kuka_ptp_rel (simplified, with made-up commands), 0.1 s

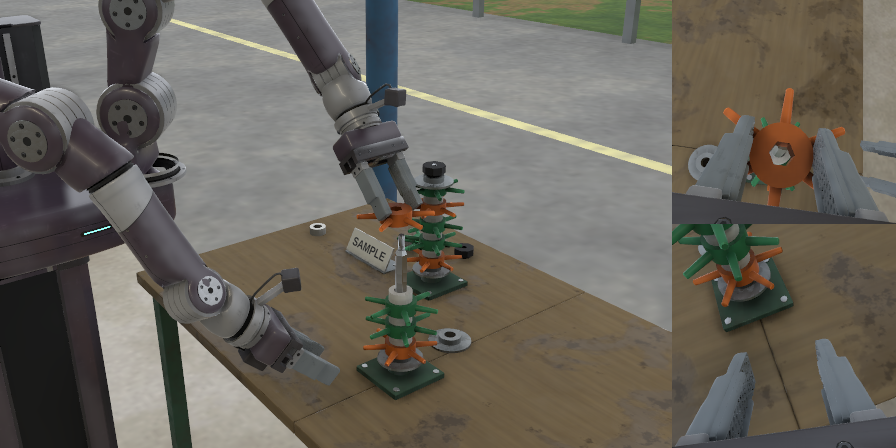R joints -42 50 46 53 112 28 41, 430 277 91, 16 73 -66, 98 -22 -1, 50. L joints 52 7 30 112 87 32 50, 403 439 284, 67 1 -74, 0 -100 -1, 47. Torso joints 777. Base. Camera 1242 -243 731, -76 52 -40, 57 82 -2

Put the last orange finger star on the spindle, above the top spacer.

L: PTP_REL {A1 -0.86, A2 0.47, A3 0.31, A4 -0.70, A5 0.88, A6 -0.45, A7 -0.16}
L: GRIP(37.0)
